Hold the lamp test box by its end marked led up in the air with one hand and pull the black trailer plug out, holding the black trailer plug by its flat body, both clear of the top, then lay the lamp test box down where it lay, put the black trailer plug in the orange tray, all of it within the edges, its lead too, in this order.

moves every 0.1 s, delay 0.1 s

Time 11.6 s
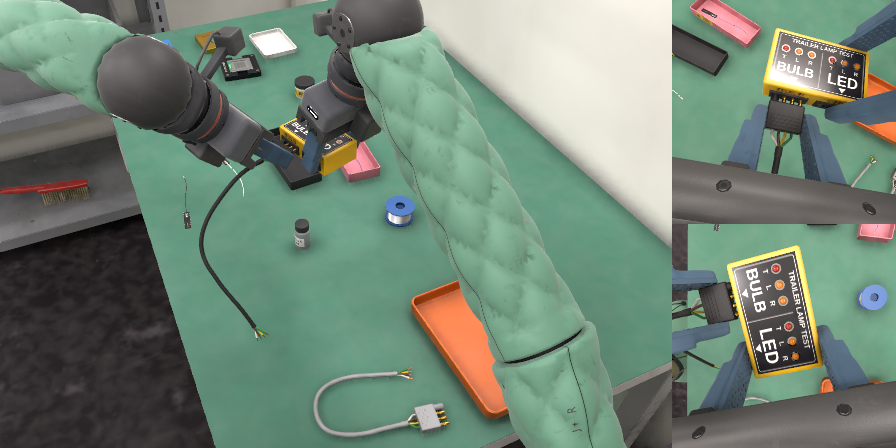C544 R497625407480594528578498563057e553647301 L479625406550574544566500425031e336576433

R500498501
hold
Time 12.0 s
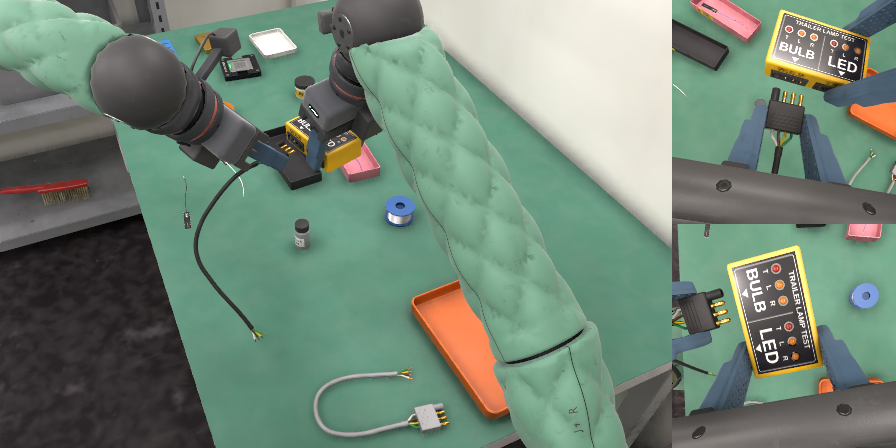C544 R497625408481594528579498561057e553646301 L478625406550575544566500425031e336576433

hold
hold
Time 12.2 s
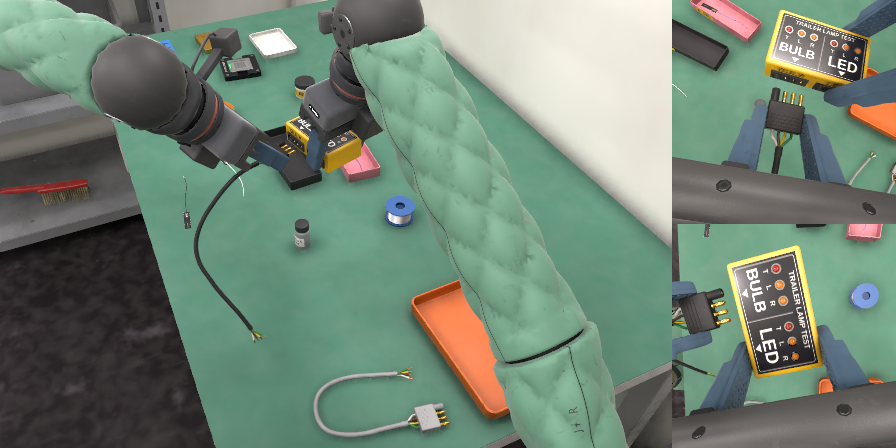C544 R497625408481594528579498561057e553646301 L478625406550575544566500425031e336576433

hold
R498498499
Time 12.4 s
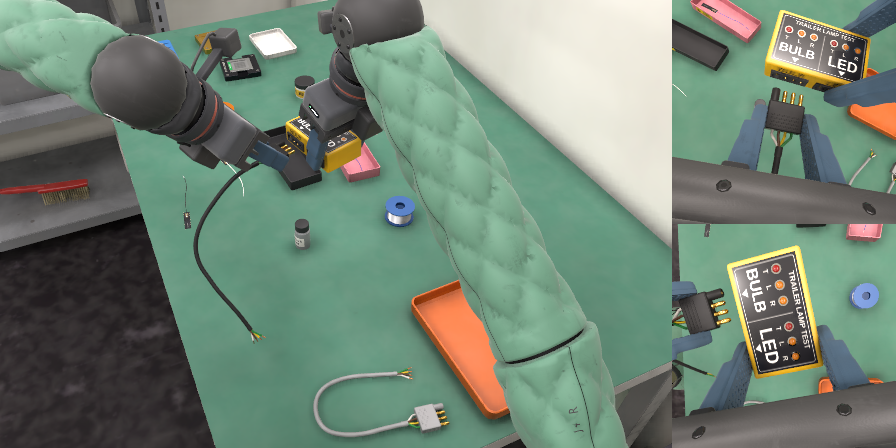C544 R497625407481594528579498561057e553646301 L478625405550575544566500425031e336576433

hold
R498498500
hold
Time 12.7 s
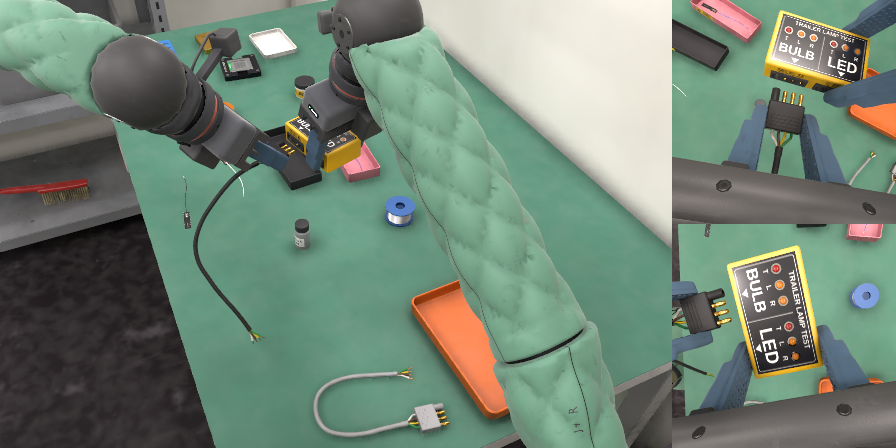C544 R497625407481594528579498561057e553646301 L478625406550575544566500425031e336576433

hold
R501497501 L496498497
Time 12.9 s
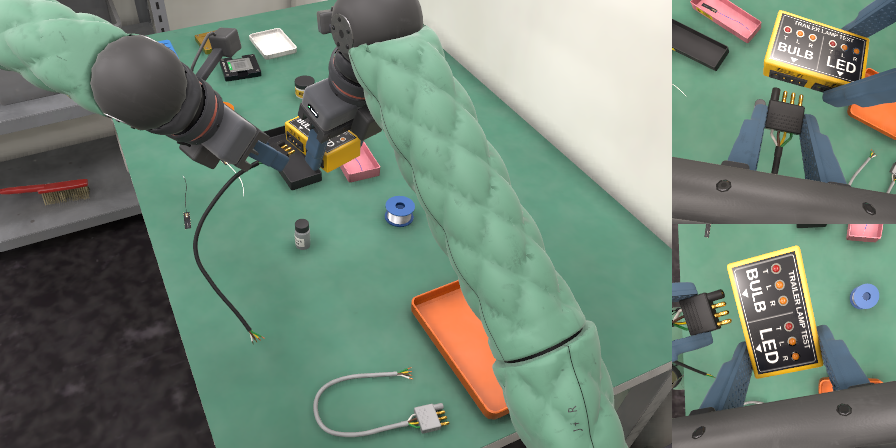C544 R497625408481594528579498561057e553646301 L478625406550575544566500425031e336576433

R504497503 L493498494
R505498505 L491498493
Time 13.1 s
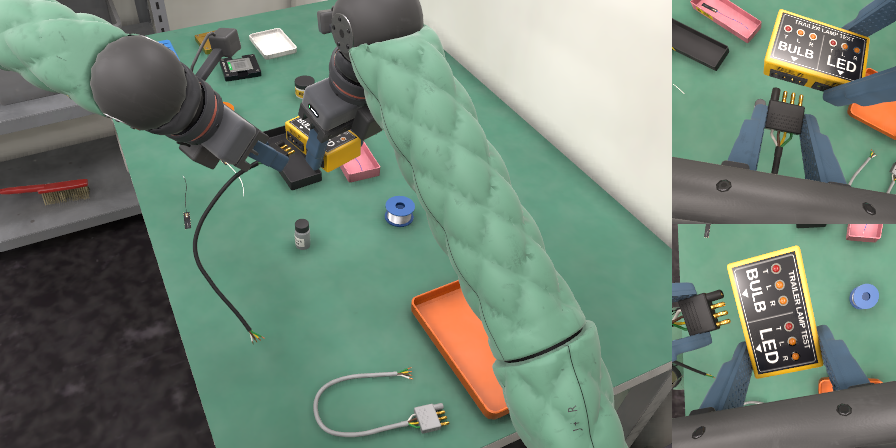C544 R498625408480594528579498561057e553647302 L477625405550575544567500425031e335576433

R506500505500501500500 L492499494
R506506502500502500500 L495506499500498500500
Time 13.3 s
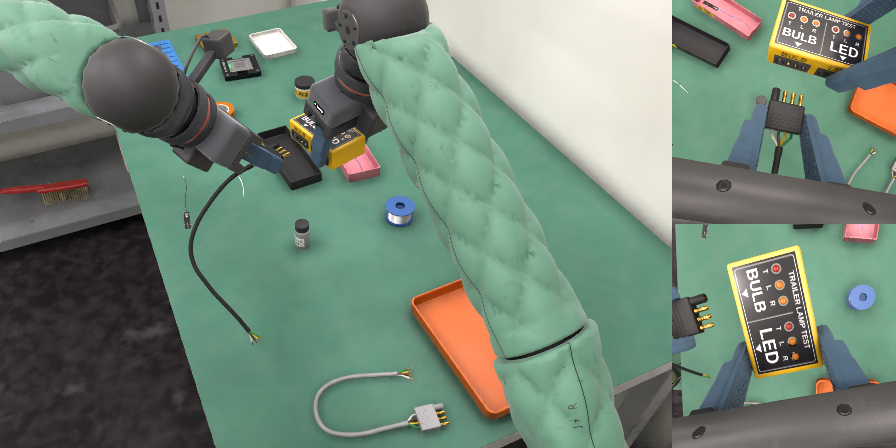C544 R499625409480594528579498561057e553647303 L476625404550575544567500425031e334575433

R507514498500504500500 L498515505500495500500
R510527495500507500500 L501528511500492500500
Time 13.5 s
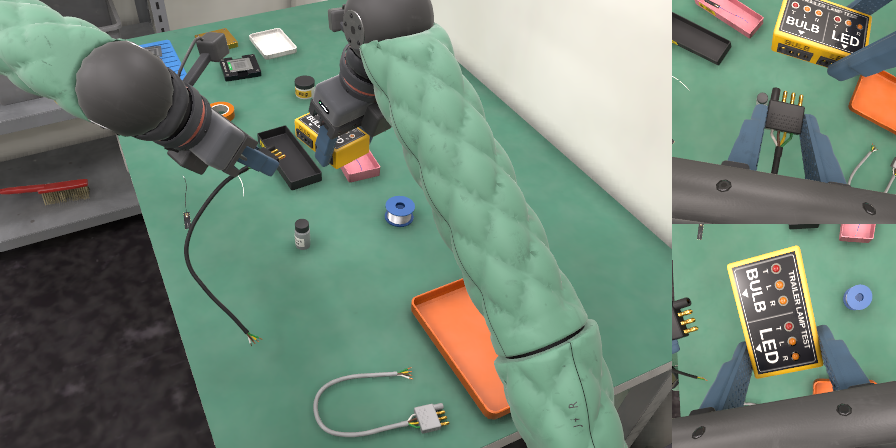C544 R501627410481594528580498560057e553647299 L475627404549575545568500427031e335576433

R513538493500509501500 L501538514500491500500
R514544491500510501500 L501545512500492500500
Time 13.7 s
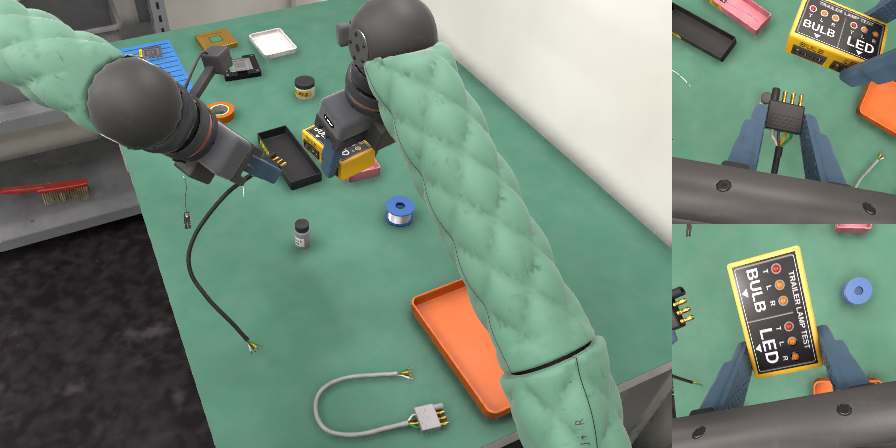C544 R503634409482594529583499555057e553644289 L476634407546575548572500431031e338579434

R515547491500511501500 L499550510500493500500
R515547492500511500500 L499550505500496500500
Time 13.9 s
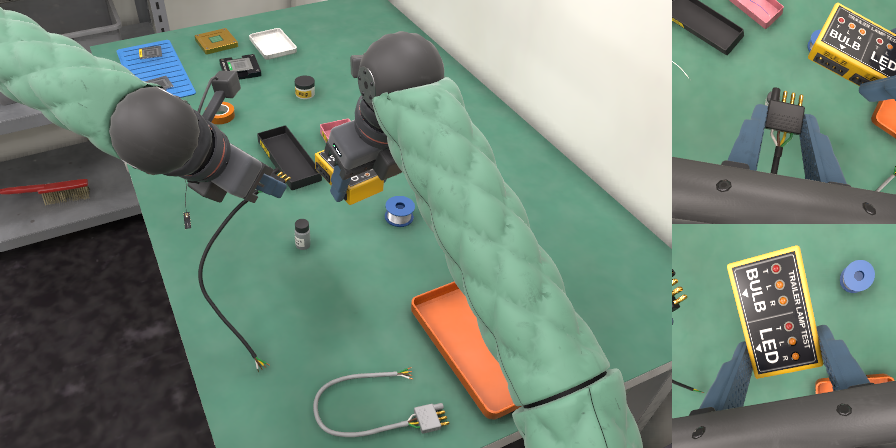C544 R507645407484594530587500548057e553638278 L476644410543575550576500435031e340584435

R514547492500510500500 L499551501
R510548494500507501500 L499550499
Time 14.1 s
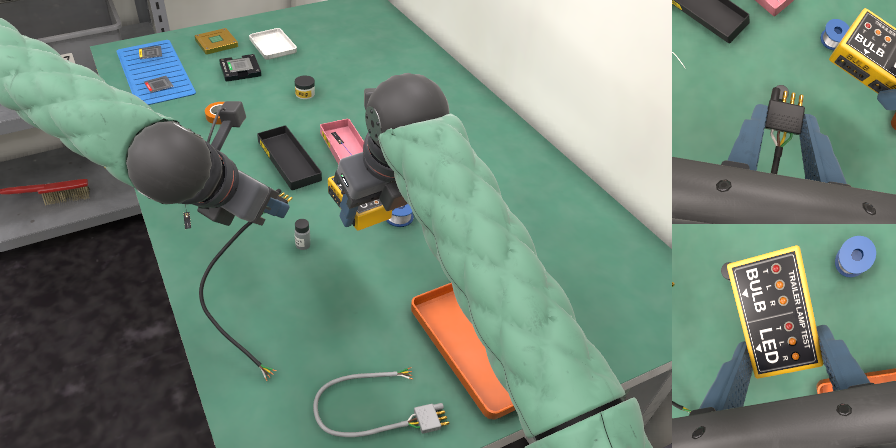C544 R510656406486594531591500541057e552631270 L476656411542575551578500437031e342590437

R506545496500504501500 L498547499
R502539497500502500500 L498540499
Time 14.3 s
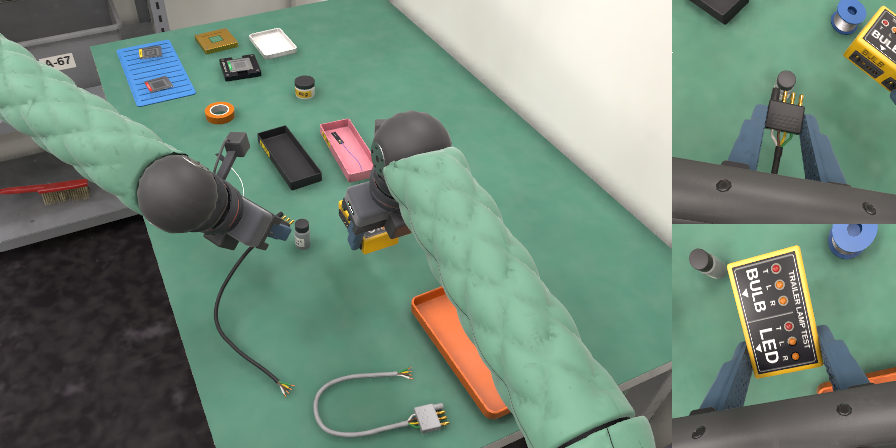C544 R512666405487594531593501537057e552627266 L476666411541575552578500437031e344596438

R500530498 L499530499
R499520499 L499520499
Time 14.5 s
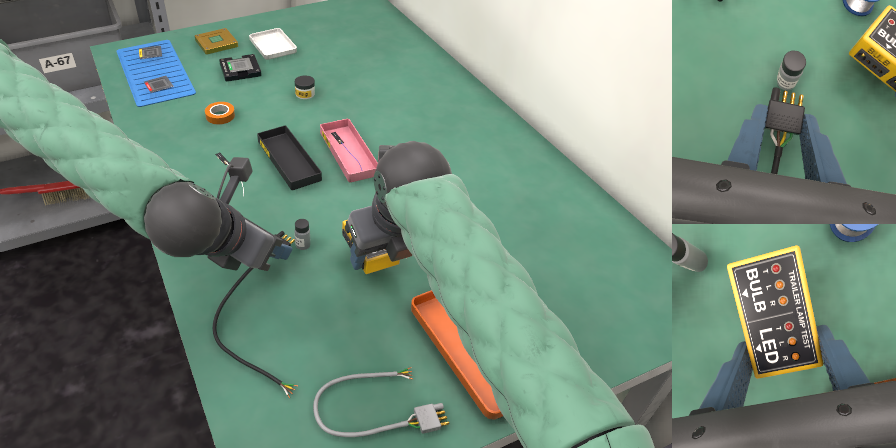C544 R513675405487594531593501536057e551626265 L476675411542575551578500437031e346600439

R499512499 L498513499
R498505499 L498506499
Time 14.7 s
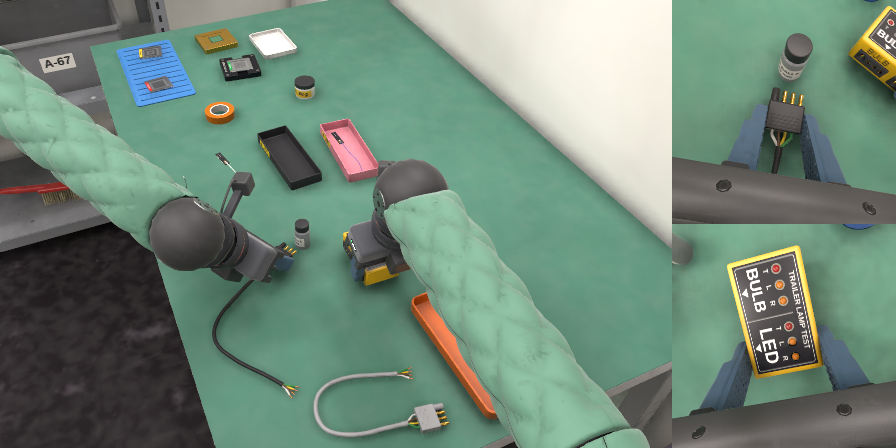C544 R513679405487594531593501536057e551625265 L476679411542575551578500437031e346601439

R498500499500500500519 L499501499500500500513
hold
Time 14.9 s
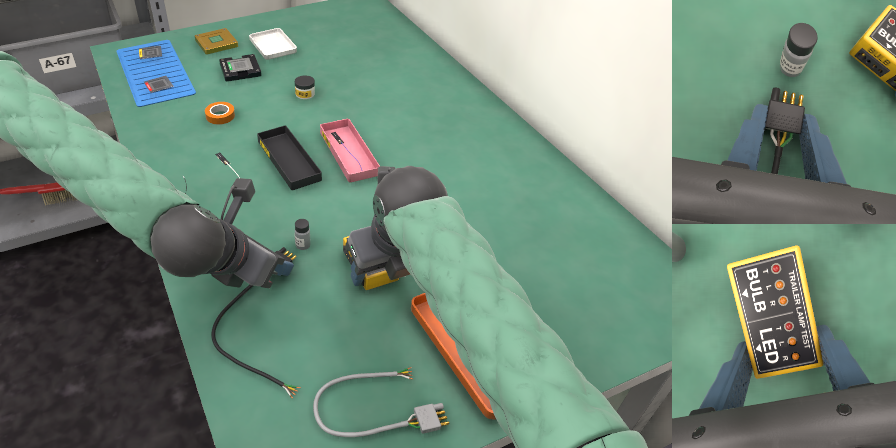C544 R513680404487594531593500536057e551626265 L476680410542575551578500437031e346602439

hold
hold
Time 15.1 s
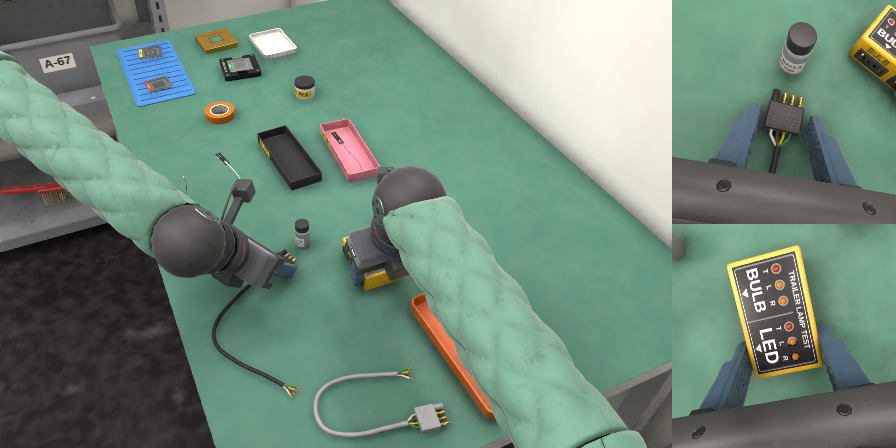C544 R513680404487594531593501536075e551626265 L476680410542575551578500437044e346602439

R499497499 L498497500
R499489499 L497490498
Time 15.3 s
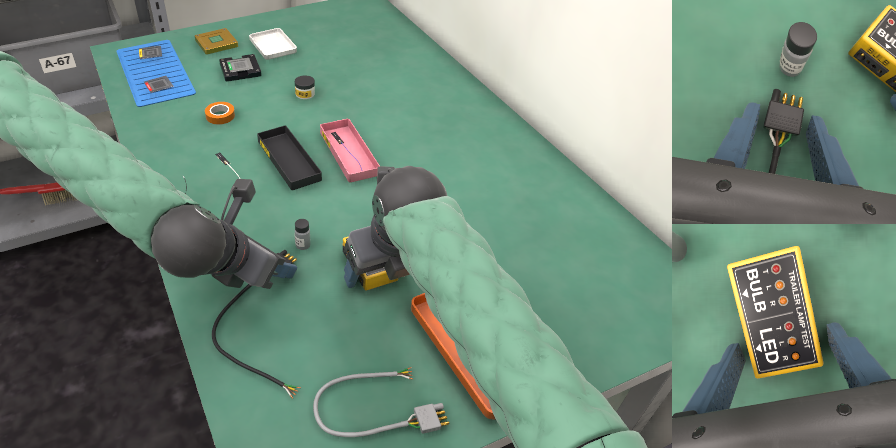C544 R513680404487594531593501536076e551626265 L476680410542575551578500437044e346602439

R499478500 L496480496
R496465500499503500500 L493467492
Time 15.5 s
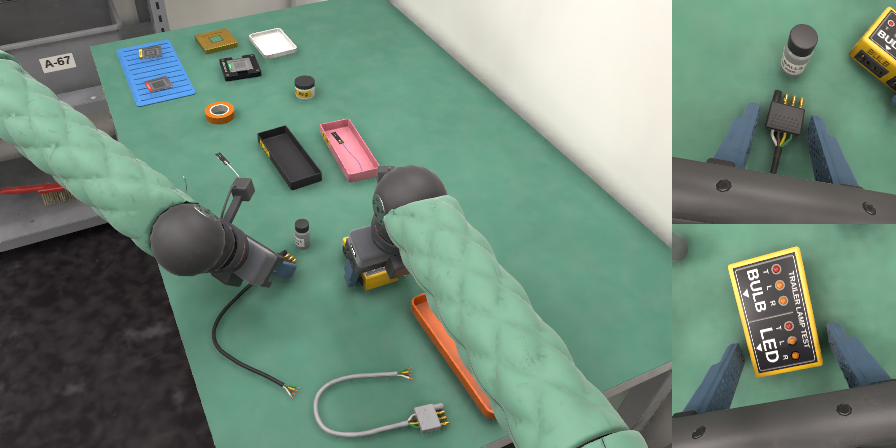C544 R513677404487594531593501536076e551626265 L476678410542575551578500437044e345599439

R492460501498506500495 L490459487
R485471502496511500500 L483458477
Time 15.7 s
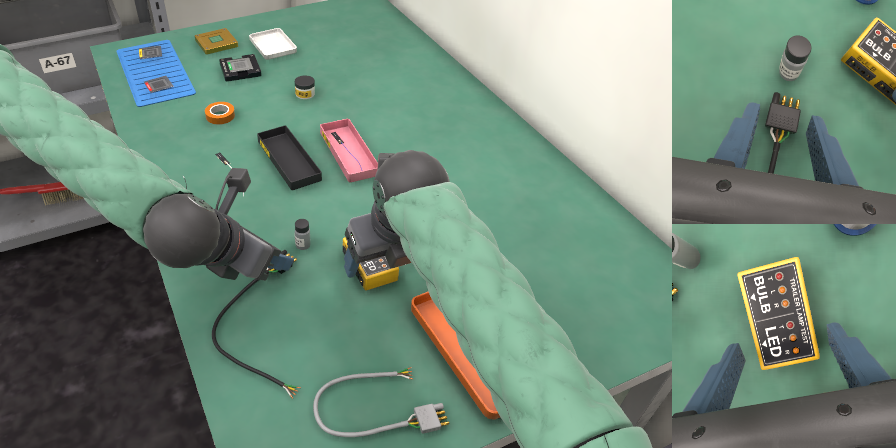C544 R512670405488594531594501534076e552628268 L474671408542575551578500437044e343594438

R480488503494516501500 L477464468
R477498504494518501500 L473472463
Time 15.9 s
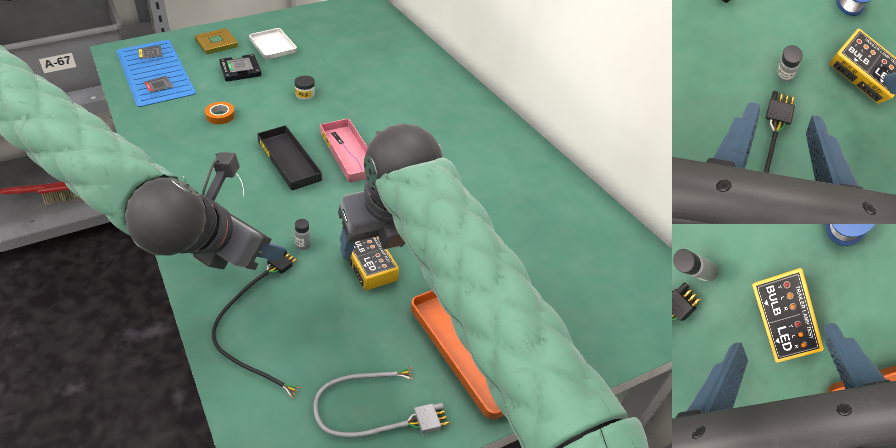C544 R509665405490595529597502525071e553635274 L470662403542575551578500437044e341589437

R476499504494519501493e501536539 L471477461
R476498504493519501500e500534540 L471480460
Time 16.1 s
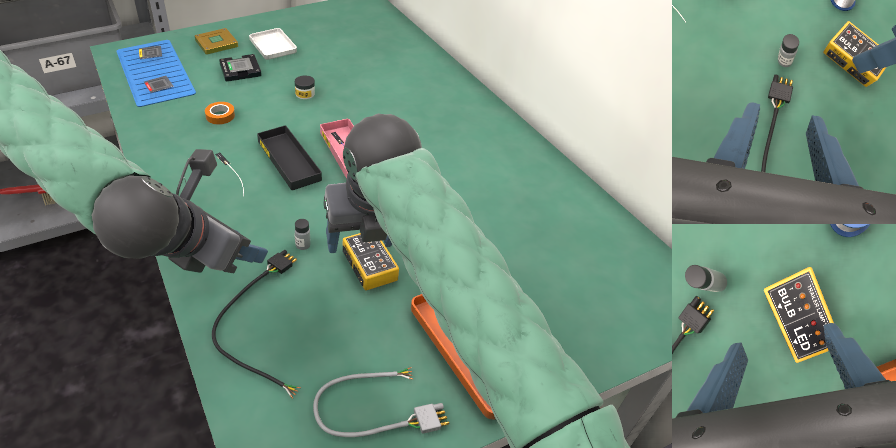C544 R504665406493596526599504511064e553643281 L465657395542575551578500437044e340585436

R476498503493518500500 L474482463
R476499503493518500500 L479487472
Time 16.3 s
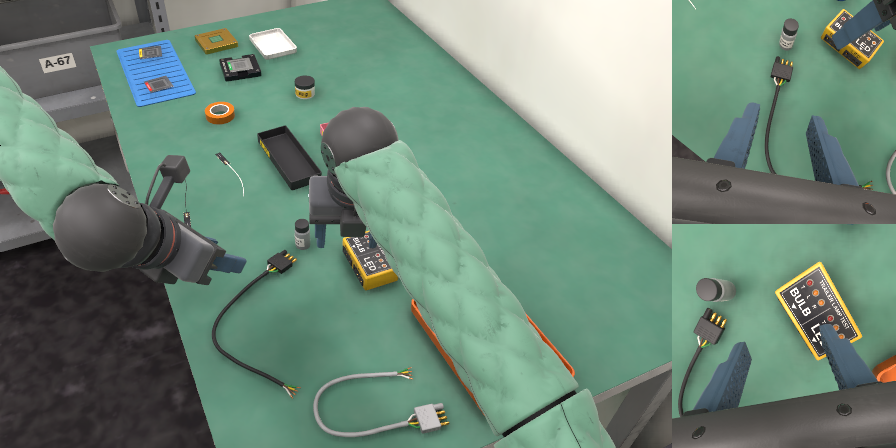C544 R499665407496598521600505497064e553649289 L459653387542575551578500437044e340581434

R476499503493518501494 L486491481
R476498503494518501500e495517536 L493495491
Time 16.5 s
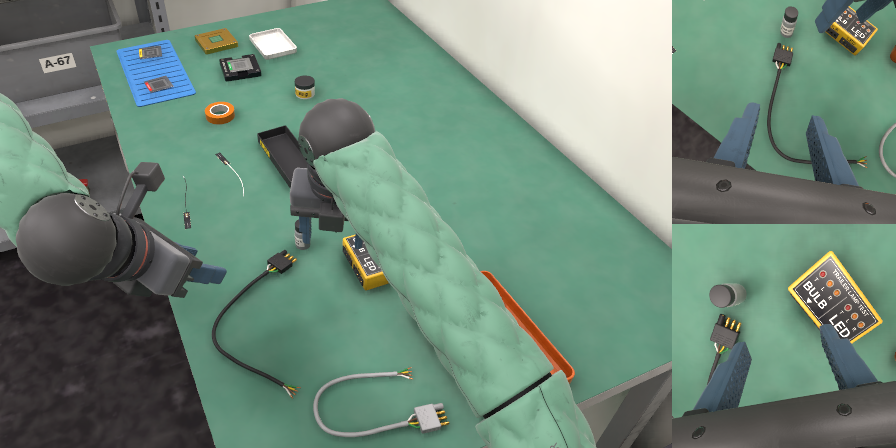C544 R494665408498599517598505483058e552654298 L455651382542575552578500437044e340579433

R476498503494518501500e497504531
R475498503494519501500e497495530
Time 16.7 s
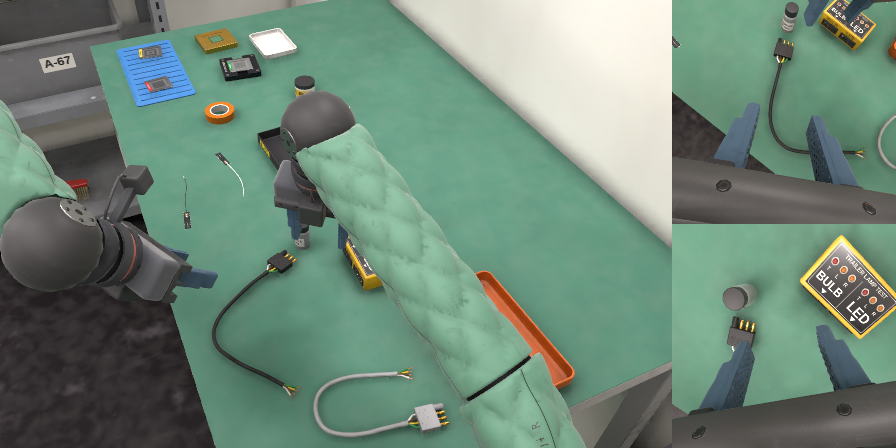C544 R489665408499599513595505470058e551655304 L454650380542575551578500437044e340579433

R476497503493519501496e499491526
R477497502494517501500e498490524
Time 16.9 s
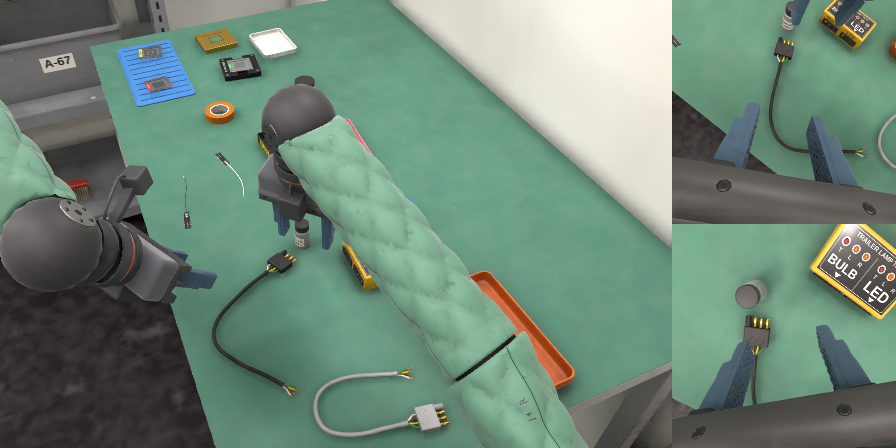C544 R484665409500600508590503457054e551653310 L454650380542575551578500437044e340579433

R478498502495516501500e496493524
R484498502496512501500e497496517
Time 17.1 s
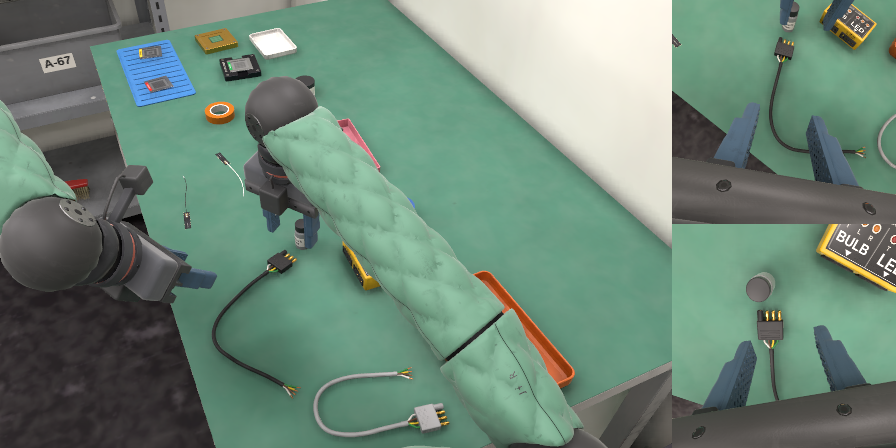C544 R479664410500600504584502445054e550651316 L454650380542575551578500437044e340579433

R489498501497508501500e498496511
hold
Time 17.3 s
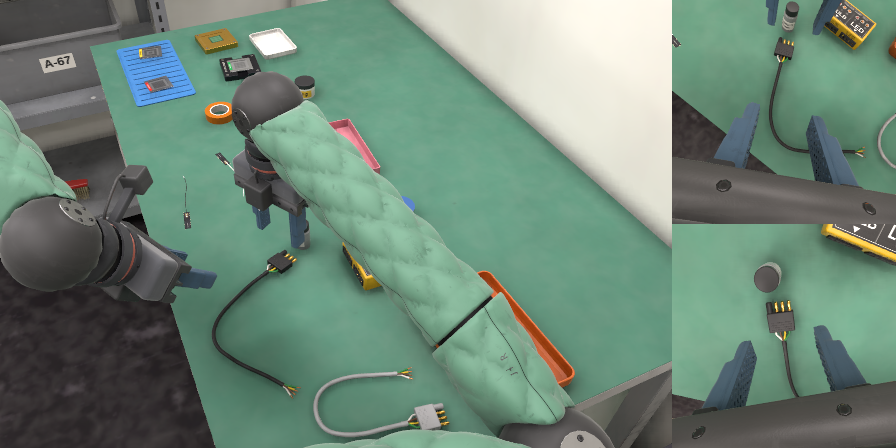C544 R477664410500600501579500439054e550650318 L454650380542575551578500437044e340579433

R497498499
R498499499500500500500
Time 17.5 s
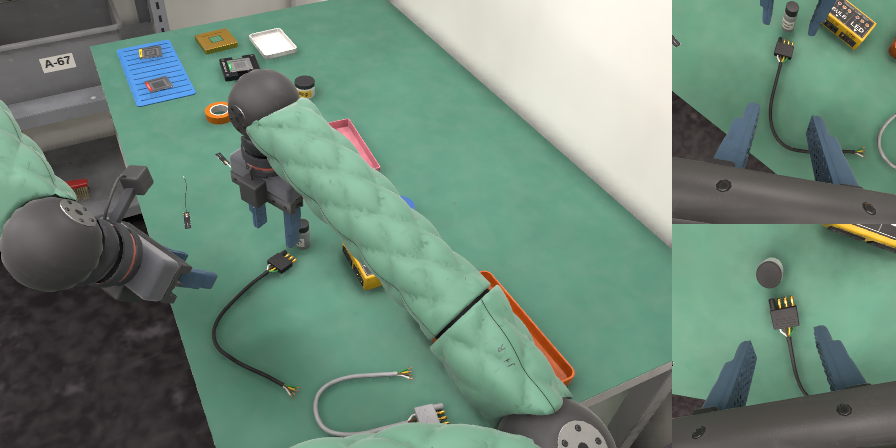C544 R476664411500600500578500437054e550650318 L454650380542575551578500437044e340579433

hold
hold
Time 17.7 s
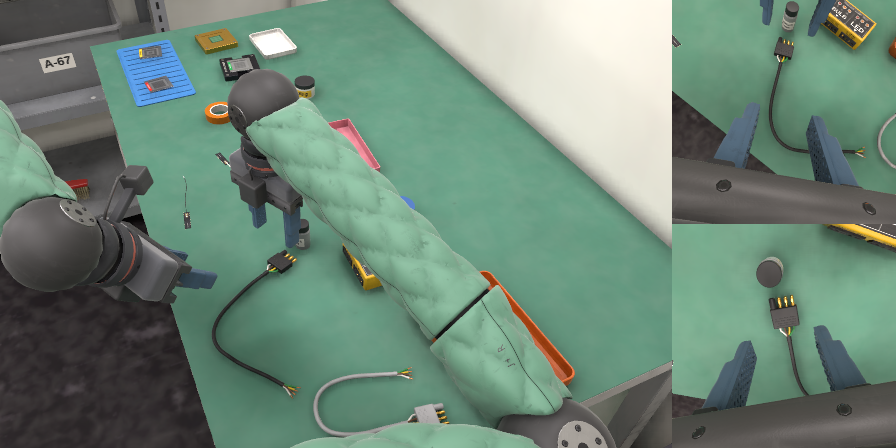C544 R476665411500600500578500437054e550650319 L454650380542575551578500437044e340579433

R499504499500502500500e502496495
R499511498500503500494e502492493
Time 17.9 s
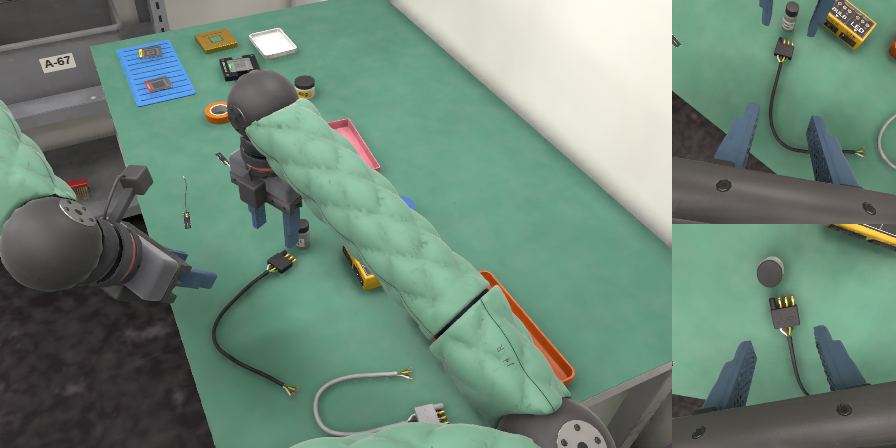C544 R476665411500600500577500437054e550649318 L454650380542575551578500437044e340579433

R500518498500505500500e502497491
R500524498500506500500
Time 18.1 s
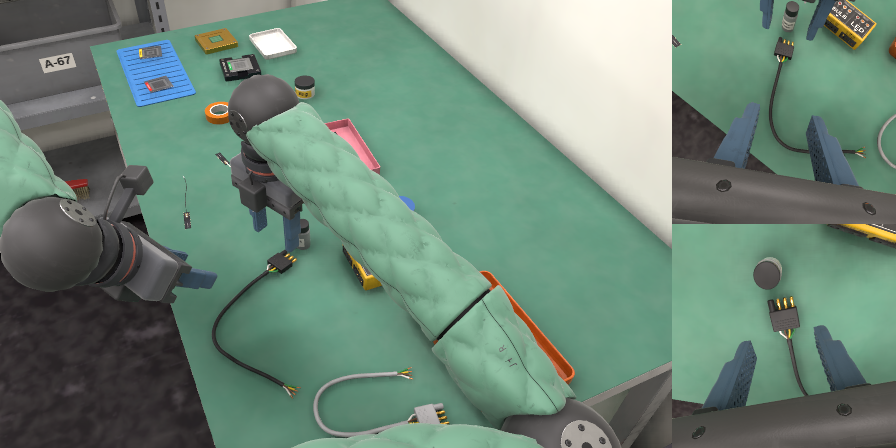C544 R476668410500600499576500435052e551648316 L454650380542575551578500437044e340579433

R499524498
R499522499500502500500
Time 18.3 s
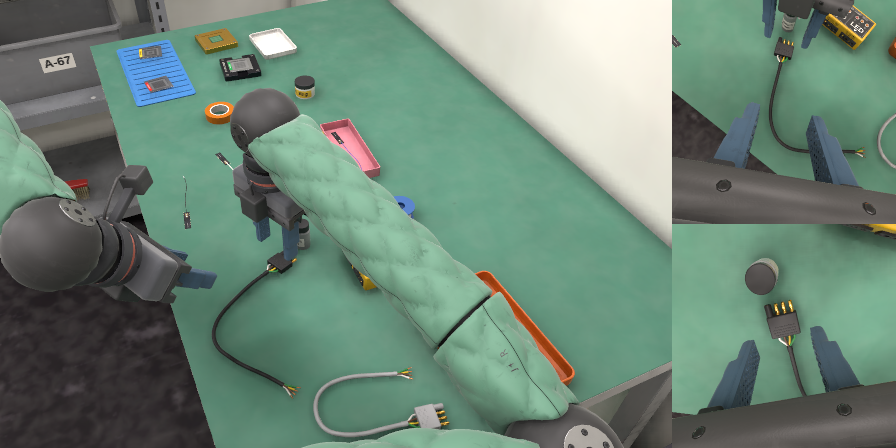C544 R476674410500600499573500431048e551649314 L454650380542575551578500437044e340579433

R499517499
R499513499
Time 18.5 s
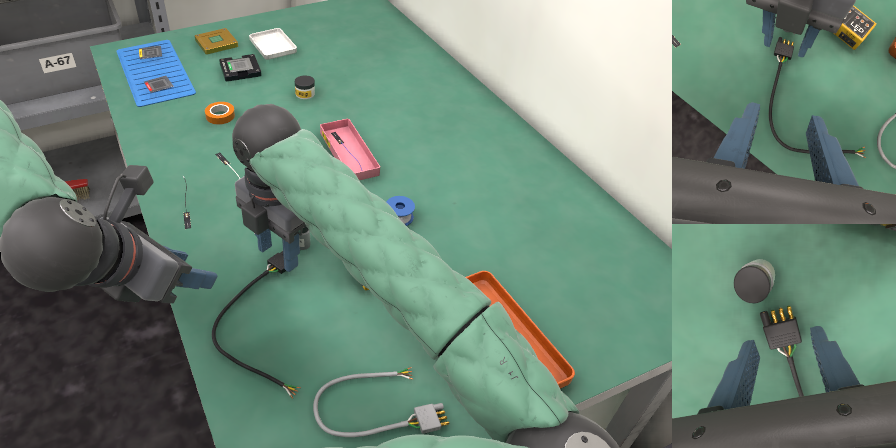C544 R476679410500600499572500431048e551650313 L454650380542575551578500437044e340579433

R498507499
hold
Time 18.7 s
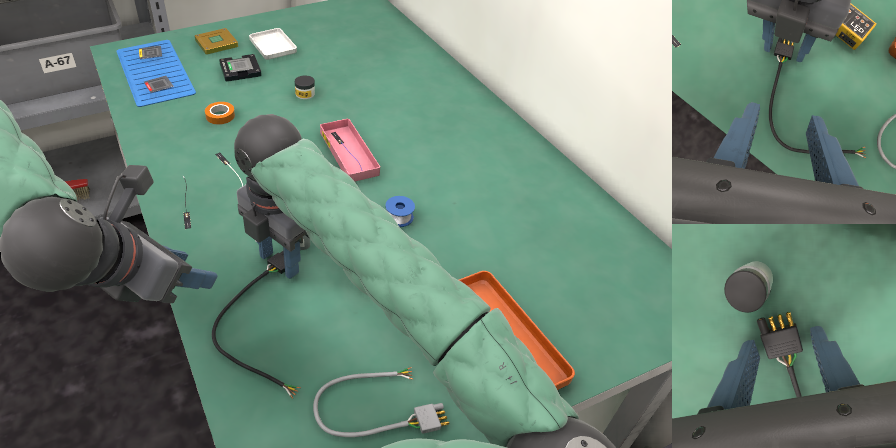C544 R476681410499600499572500431048e551651313 L454650380542575551578500437044e340579433

hold
R499498499500500499460
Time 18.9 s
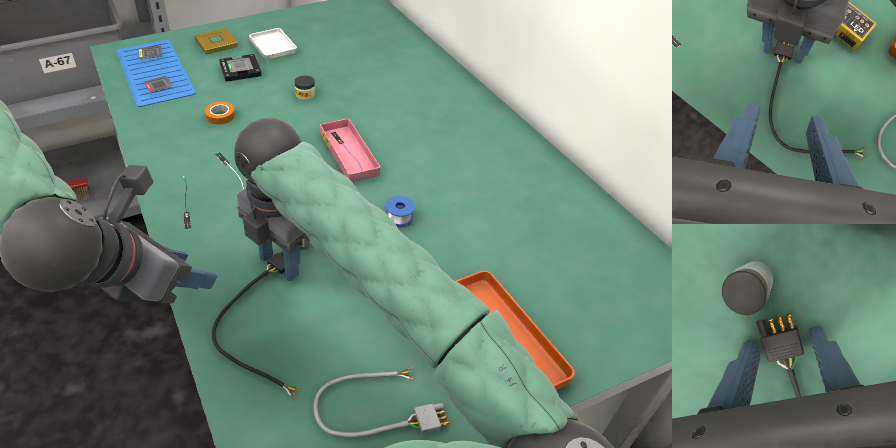C544 R476682410500600499572500431048e551651313 L454650380542575551578500437044e340579433

R499498499500500499460
R499498500500500500460
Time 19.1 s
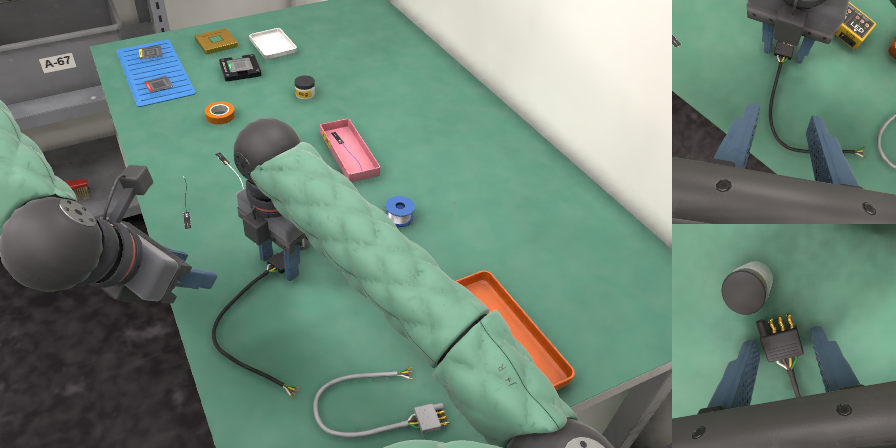C544 R476682410500600499572499431044e551651313 L454650380542575551578500437044e340579433

R499498500500500500460
R499498499500500500490
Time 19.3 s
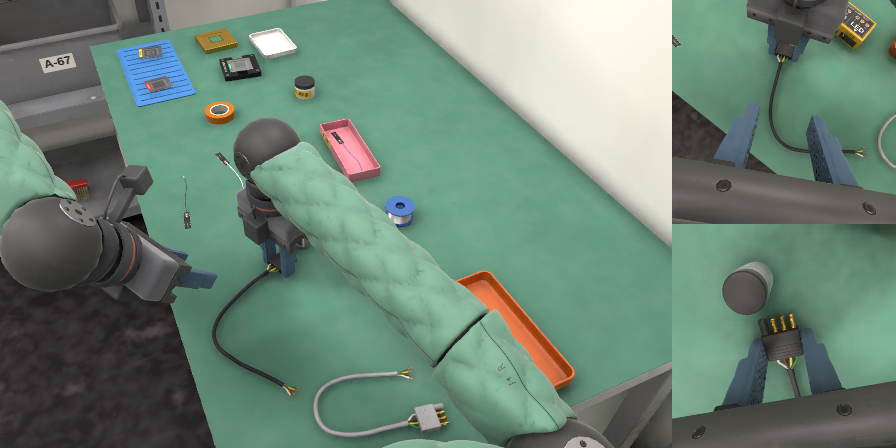C544 R476682410500600499572499431031e551651313 L454650380542575551578500437044e340579433

R499498499501500500490
R499498499501500500490
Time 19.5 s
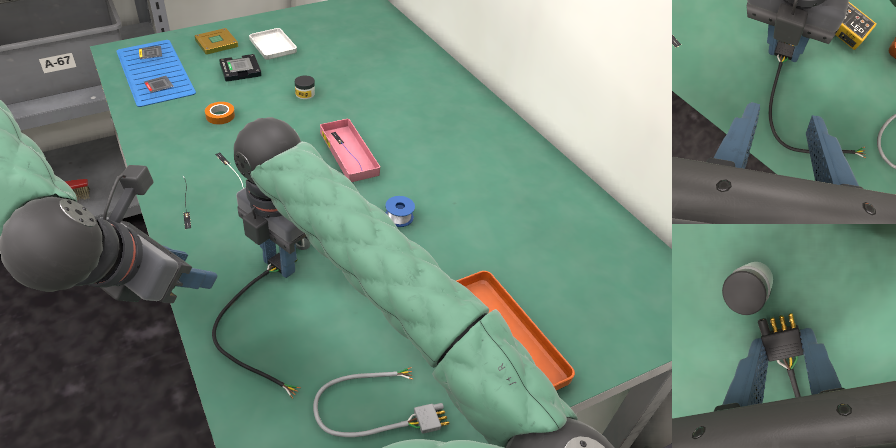C544 R476682410500600500572500431031e551651313 L454650380542575551578500437044e340579433

hold
hold
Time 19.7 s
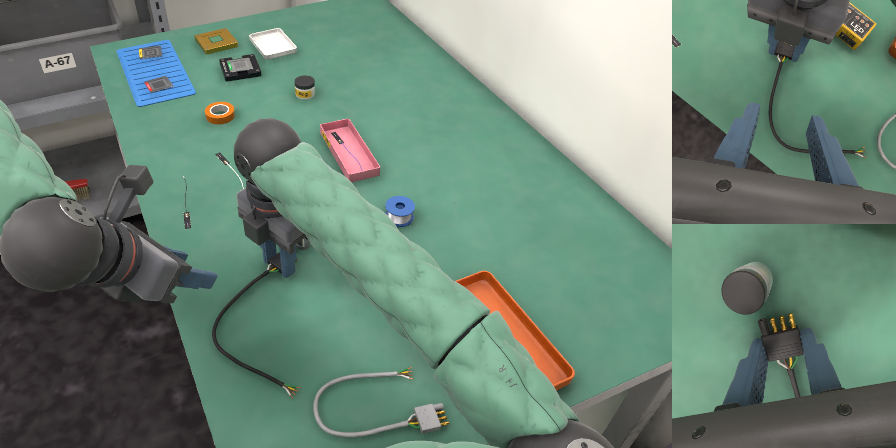C544 R476682410500600500572500431031e551651312 L454650380542575551578500437044e340579433

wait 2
R499489500
R499478500
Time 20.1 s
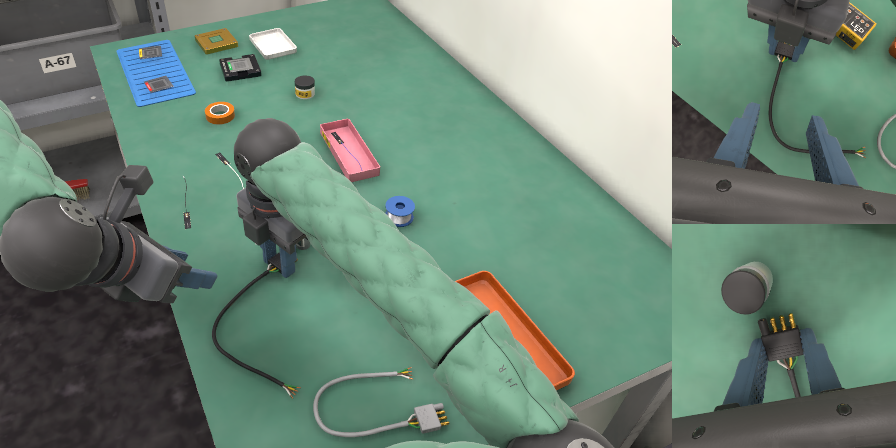C544 R476680410500600500572500431031e551650313 L454650380542575551578500437044e340579433

R499463500
R498452500
